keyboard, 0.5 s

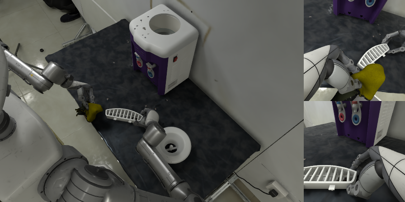R -45 1059 541, -51 82 25, 44 0 90, 34, tips 14 24 134, 26 75 136, 7 74 135, -11 67 131. L -290 986 575, 31 66 -68, -51 -48 -71, 8, tips 15 -30 136, 26 -54 136, 10 -56 138, -11 -48 130. Base. Camera 1088, 1 85 52, 100 -1 0

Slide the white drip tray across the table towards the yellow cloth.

R> x15 L> d61 f23 w9 k2 q6 l13 x8
